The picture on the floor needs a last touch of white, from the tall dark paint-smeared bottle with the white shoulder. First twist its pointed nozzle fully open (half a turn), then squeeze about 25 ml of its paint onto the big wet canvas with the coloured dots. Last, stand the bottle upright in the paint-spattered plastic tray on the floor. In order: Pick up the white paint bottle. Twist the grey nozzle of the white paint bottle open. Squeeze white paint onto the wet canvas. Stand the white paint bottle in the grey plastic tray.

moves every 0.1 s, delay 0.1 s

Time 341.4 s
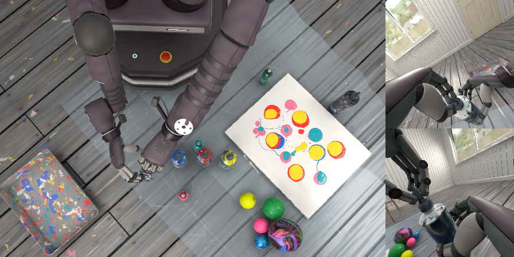C578 R458795279578554468477478405052t515507640i520574641m504574641r487571636l473569621e438689349 L464767284479597485553524581005t515468640i522447641m504451639r487454636l473451621e533659363

L501499500509455507500t501493498
L501497499511445509500t502491498i499505498m500501500
L501497499513437510500t503490498i499506498
L500498500514433511500t504489497i499507497
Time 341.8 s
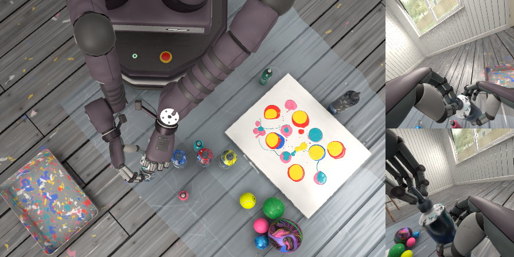C578 R458795279578554468477478405052t515507640i520574641m504574641r487571636l473569621e438689349 L464767284479597485510517598004t513468639i521447641m504451640r487454636l473451621e540665361

L500499501514431510500t504488497m500502499
L499499502515430510500t504489497e463517474
L499499502515430510500
L499500502516430510500i499508497
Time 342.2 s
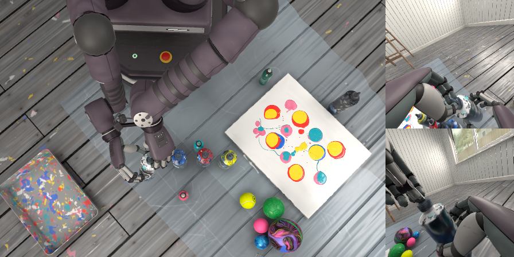C578 R458795279578554469477478405052t515507640i520574641m504574641r487571636l473569621e438689349 L464767284478596484432496573003t514467639i521446641m504452639r487454636l473451621e528670353

L499500501516430510500
L499500501516430510500
L499499501516430511500
L499499501515431511500
